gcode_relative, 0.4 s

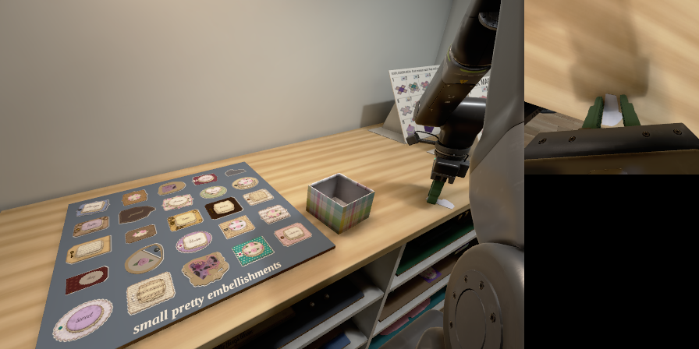R 360 -456 12, 0 0 -100, 46 -89 0, 28. Base. Camera 84 215 403, 77 -41 -49, -48 -88 -1

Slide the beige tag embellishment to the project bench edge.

G91 G1 X-4.7 Y-3.1 Z0.0
